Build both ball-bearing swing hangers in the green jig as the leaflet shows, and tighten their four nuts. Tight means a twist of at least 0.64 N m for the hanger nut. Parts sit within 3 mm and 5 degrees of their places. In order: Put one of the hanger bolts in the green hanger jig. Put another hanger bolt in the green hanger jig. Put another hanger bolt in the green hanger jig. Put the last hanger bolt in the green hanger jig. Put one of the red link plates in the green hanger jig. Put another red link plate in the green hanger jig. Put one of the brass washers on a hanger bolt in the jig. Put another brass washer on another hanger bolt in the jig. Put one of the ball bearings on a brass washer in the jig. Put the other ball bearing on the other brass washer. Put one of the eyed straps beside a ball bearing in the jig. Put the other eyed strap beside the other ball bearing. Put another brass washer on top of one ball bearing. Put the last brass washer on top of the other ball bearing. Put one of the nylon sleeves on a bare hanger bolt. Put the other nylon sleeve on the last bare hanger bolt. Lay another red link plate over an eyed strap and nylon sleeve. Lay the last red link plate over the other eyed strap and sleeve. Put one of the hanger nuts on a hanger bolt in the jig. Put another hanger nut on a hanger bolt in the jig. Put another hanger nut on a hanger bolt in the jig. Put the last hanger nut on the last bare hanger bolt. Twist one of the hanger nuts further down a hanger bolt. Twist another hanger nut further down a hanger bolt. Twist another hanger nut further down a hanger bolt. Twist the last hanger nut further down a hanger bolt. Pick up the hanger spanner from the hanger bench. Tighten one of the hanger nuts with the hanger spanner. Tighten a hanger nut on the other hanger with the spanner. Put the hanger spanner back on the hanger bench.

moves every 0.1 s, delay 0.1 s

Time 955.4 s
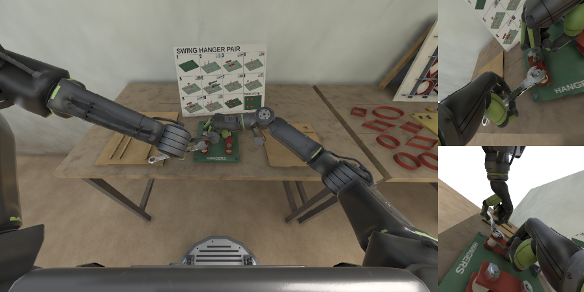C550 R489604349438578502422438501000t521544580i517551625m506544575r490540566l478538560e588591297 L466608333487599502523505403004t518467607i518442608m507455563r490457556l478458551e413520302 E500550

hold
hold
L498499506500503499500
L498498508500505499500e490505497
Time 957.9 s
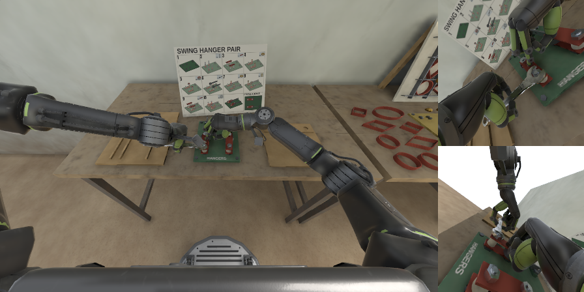C550 R489604349438578502422438501000t521544580i517551625m506544575r490540566l478538560e588591297 L465608342489599507483505402004t518467607i518442608m507455563r490457556l478458551e398529296 E500550

hold
L501498510500507500500
L502498515500512500500
L502498513500509500500
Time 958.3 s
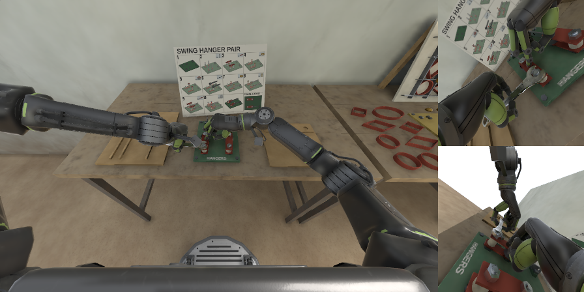C550 R489604349438578502422438501000t521544580i517550625m506544575r490540566l478538560e588591297 L466608344490599508475505403004t518467607i518442608m507455563r490457556l478458551e397530295 E500550

hold
hold
hold
L502498509500505500500
L503498512500509500500
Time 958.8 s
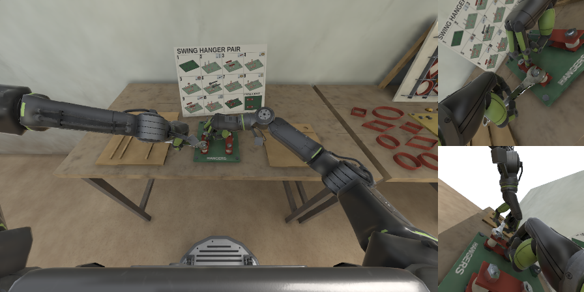C550 R489604349438578502422438501000t521544580i517550625m506544575r490540566l478538560e588591297 L466608345490599508469505405004t518468607i518442608m507455563r490457556l478458551e396530295 E500550

hold
hold
L502497506501501500500
hold
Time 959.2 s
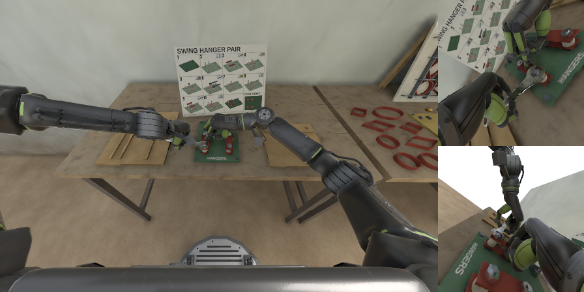C550 R489604349438578502422438501000t521544580i517550625m506544575r490540566l478538560e588591297 L466608346490599509464505407004t518468607i518442608m507455563r490457556l478458551e395530294 E500550

hold
hold
L503498509500504500500
L504498511500507500500
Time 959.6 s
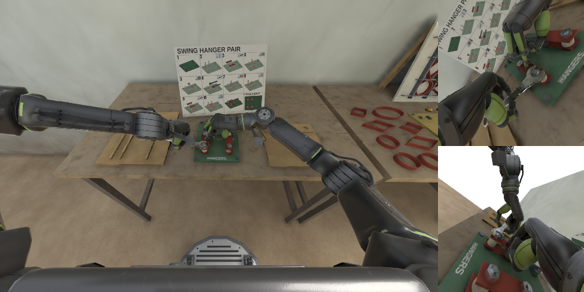C550 R489604349438578502422438501000t521544580i517550625m506544575r490540566l478538560e588591297 L466608346491599509462505408004t518468607i518442608m507455563r490457556l478458551e395530294 E500550

L503498510500506500500
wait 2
L503497506500500500500
hold
Ri499504500
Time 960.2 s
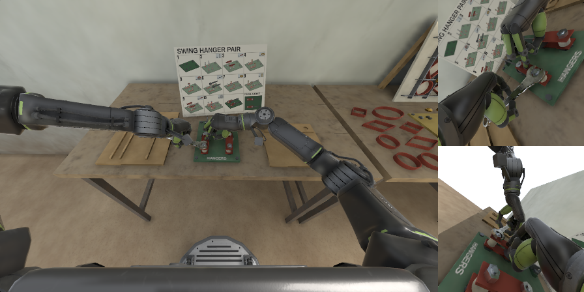C550 R489604349438578502422438501000t521544580i517550625m506544575r490540566l478538560e588591297 L467608347491599509457505410004t518468607i518442608m507455563r490457556l478458551e395530294 E500550

L503498508500503500500t500476482i505522485
L504498510500506500500
L504497509501505500500
hold
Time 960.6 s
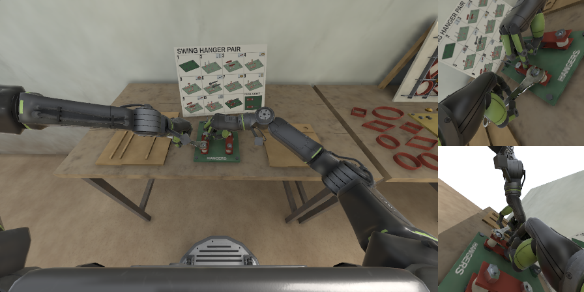C550 R489604349438578502422438501000t521544580i517550625m506544575r490540566l478538560e588591297 L467608349492599510452505412004t518468607i518442608m507455563r490457556l478458551e395530294 E500550

hold
L504498509500503500500
L505498510500506500500
hold
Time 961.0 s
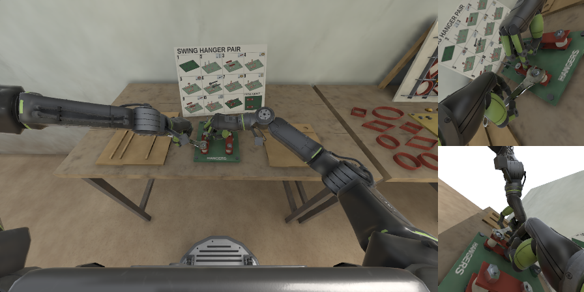C550 R489604349438578502422438501000t521544580i517550625m506544575r490540566l478538560e588591297 L468608350493599511448505415004t518468607i518442608m507455563r490457556l478458551e395530294 E500550

L504497507500502500500
hold
hold
L504498508500503500500e501502502
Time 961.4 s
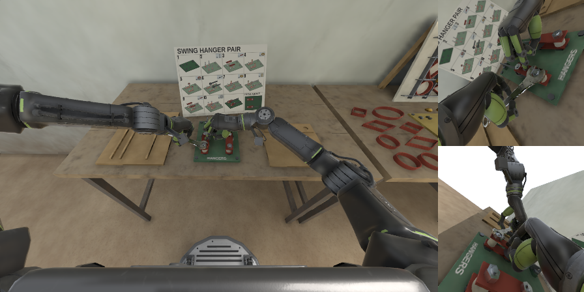C550 R489604349438578502422438501000t521544580i517550625m506544575r490540566l478538560e588591297 L468608350493599511447505415004t518468607i518442608m507455563r490457556l478458551e395530294 E500550

L505498509500505500500e501504502
L505497508500504500500e502502502
hold
Lt502476484i505522484
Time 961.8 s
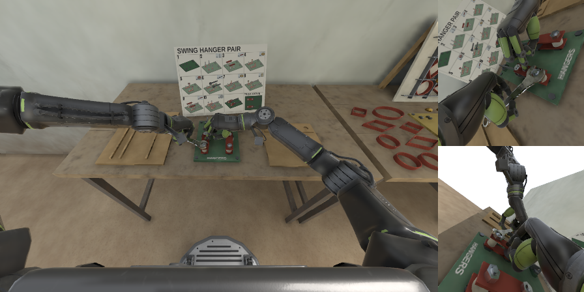C550 R489604349438578502422438501000t521544580i517550625m506544575r490540566l478538560e589591297 L468608351493599511444505417004t519468607i518442608m507455563r490457556l478458551e394531294 E500550

L504498506
L504498506500501500500
L505498507500503500500
L506498508500505500500
L506497508
hold
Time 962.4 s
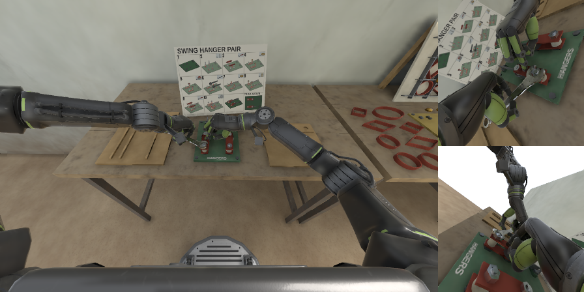C550 R490604349438578502422438501000t521544580i517550625m506544575r490540566l478538560e589591297 L469608351494599511440505420004t519468608i518443608m507455563r490457556l478458551e395531294 E500550

hold
L506498507500503500500
L507498509500505500500e502501503
Ri499504501 L506497508501504500500
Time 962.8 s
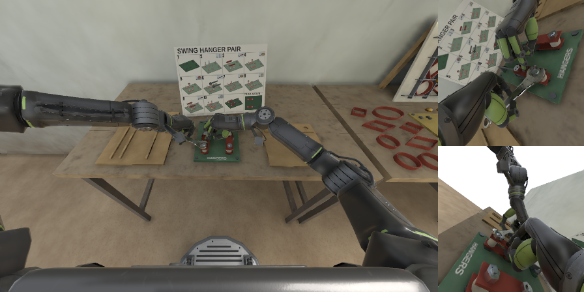C550 R490604349438578502422438501000t521544580i517550625m506544575r490540566l478538560e589591297 L469609352494599511438505422004t519468608i518443608m507455563r490457556l478458551e395531294 E500550

hold
hold
Ri499505501 L506498507500503500500
Ri499504500 L507498508500505500500
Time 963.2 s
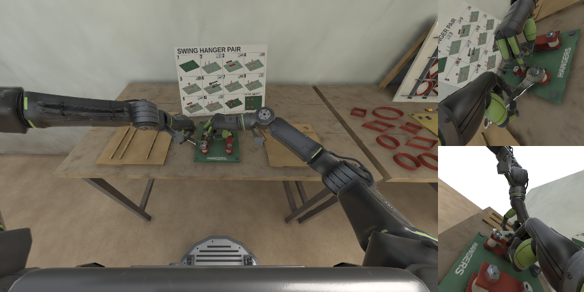C550 R490604349438579502421438501000t521544580i517551626m506544575r490540566l478538560e589591297 L469609352494599511435505424004t520468608i518443608m507455563r490457556l478458551e395532294 E500550

L507497508
hold
L506497506500501500500
hold
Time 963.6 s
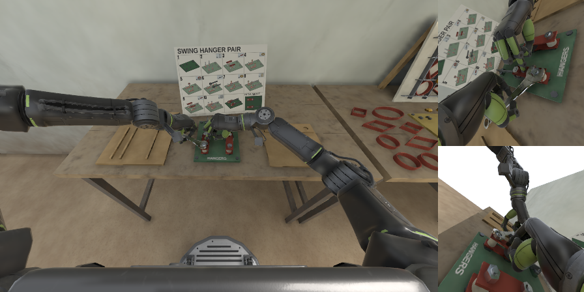C550 R490604349438578502422438501000t521544580i517551625m506544575r490540566l478538560e589591297 L470609353494599511433505426004t520468608i518443608m507455563r490457556l478458551e395532295 E500550

hold
Ri500503500 L507497507500503500500
L508497508500505500500e504502504
hold
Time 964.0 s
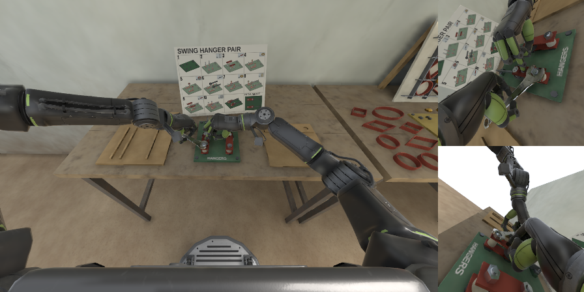C550 R490604349438578502422438501000t521544580i517551625m506544575r490540566l478538560e589591297 L470609353494599511431504428005t520469608i519443608m507455563r490457556l478458551e395532295 E500550

L507497507501501499500
hold
hold
Ri500502500 L508497508500503500500
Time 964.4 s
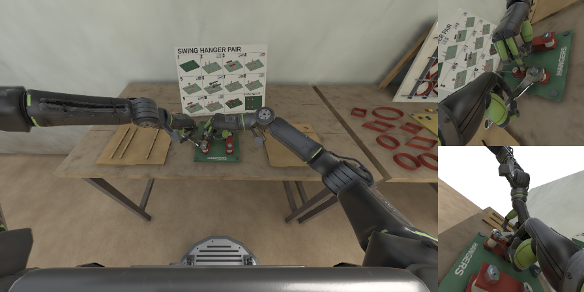C550 R490604349438579502421438501000t521544580i517550625m506544575r490540566l478538560e589591297 L470609353495599512430505428005t520469608i519444608m507455563r490457556l478458551e395533295 E500550

L509497509500505500500
hold
hold
Ri499503500 Lt500473482
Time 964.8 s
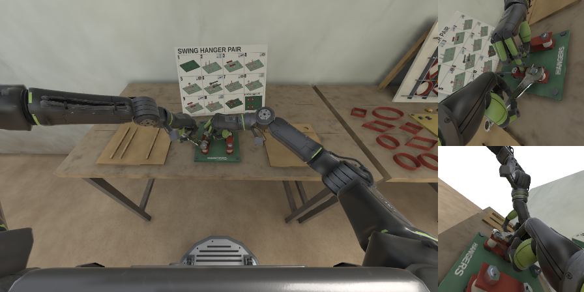C550 R490604349438579502421438501000t521544580i517550625m506544575r490540566l478538560e589591297 L471609354495599511427504431005t521470608i519444608m507455563r490457556l478458551e396532295 E500550

hold
hold
L509497508501503499500
Ri499503500 L511497509501504499500
L510497509500503500500
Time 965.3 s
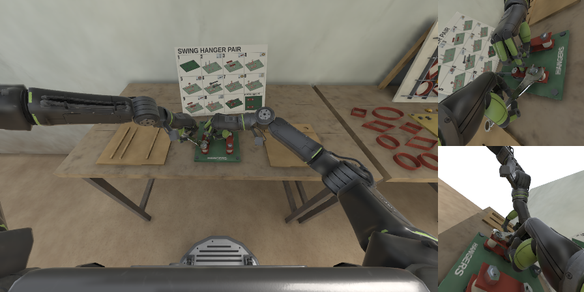C550 R490604349438579502421438501000t521544580i517550625m506544575r490540566l478538560e589591297 L471609354496599512426505433005t522470609i519445607m507455563r490457556l478458551e396532295 E500550

Ri499504500
hold
L510497508
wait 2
L508497507499498501500
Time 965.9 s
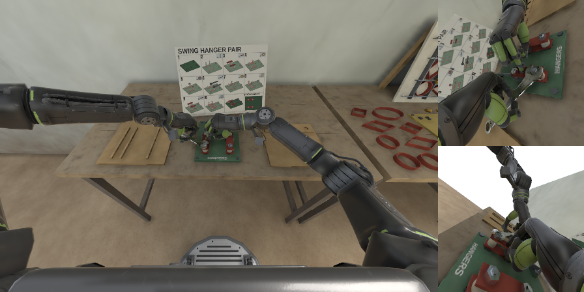C550 R490604349438579502421438501000t521544580i517550625m506544575r490540566l478538560e589591297 L471609354496599511425504434005t522470609i519445607m507455563r490457556l478458551e397532296 E500550

L507497505497495502500
Ri499504500 L506497503498492502500
L504498502499491501500
L503498501499492500500
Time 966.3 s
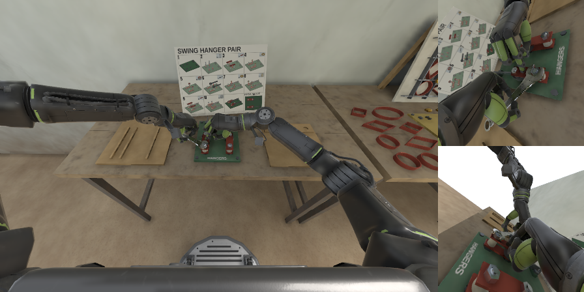C550 R490604349438578502422438501000t521544580i517551625m506544575r490540566l478538560e589591297 L470609353492599508431500428005t521470609i519445607m507455563r490457556l478458551e397531296 E500550

L502498500499493500500
L503498500500495500500
hold
hold
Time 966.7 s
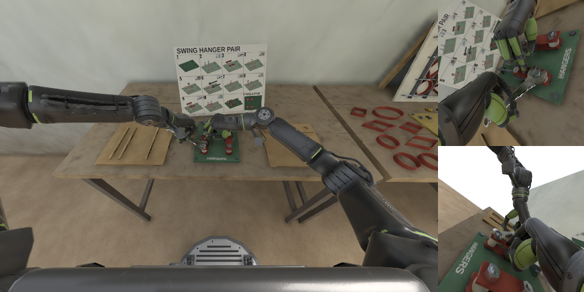C550 R489604348438578501422438501000t521544580i517551626m506544575r490540566l478538560e588591297 L469608352491599507437500422005t519469609i519444608m507455563r490457556l478458551e396531295 E500550

Ri500502500
Ri500502500 L503498501t502475483i505519486
L502498499500497500500t502477485i504518488
L501498498500494500500t502478486i504516488
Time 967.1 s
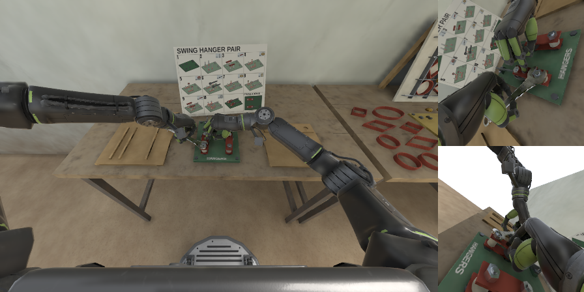C550 R489604348438578501422438501000t521544580i517551625m506544575r490540566l478538560e588591297 L469608352491599506439500421005t519469608i518443608m507455563r490457556l478458551e396531295 E500550

Ri499501500 L501499498t501480487i503516489
L501499499t501481488e501497500
Lt501482489i503516490e501496500
hold
